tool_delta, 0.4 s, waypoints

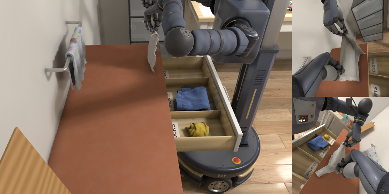R 37 533 1367, 0 100 0, 4 0 -100, 0, tips 13 46 123, 22 47 124, 1 53 128, -13 47 122, -27 49 109. L 48 563 1190, 0 100 -1, 64 0 -77, 0, tips 13 -49 122, 22 -48 125, 2 -52 126, -13 -47 122, -28 -49 110. Base. Camera 1550, 0 63 77, 100 0 0

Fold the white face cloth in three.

R500500500t508537477i497479488m505482490r500500500l500500500 L500500500t507467479i497522488m503514492r500500500l500499500 B500500500
